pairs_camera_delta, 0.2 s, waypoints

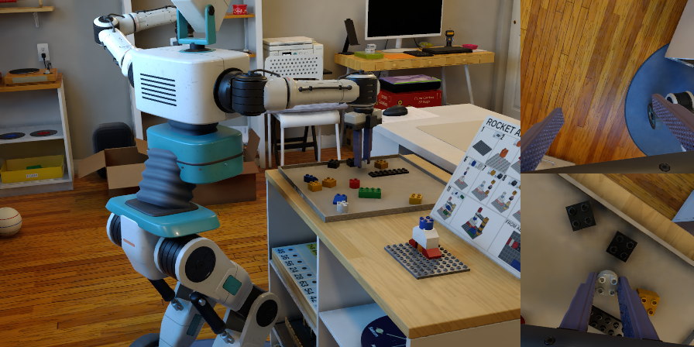R 332 -40 2007, 3 95 31, 78 -21 58, 30. L -271 -336 2303, 3 95 32, 67 22 -71, 128. Base. Camera 640, -3 -95 -32

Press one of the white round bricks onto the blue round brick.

R: position x=+0 y=-25 z=-16 rotation rx=-0.1 ry=+0.1 rz=+0.1 grip=-30 | L: position x=+0 y=+0 z=+0 | base forward=+0 left=+0 turn_left=+0.0
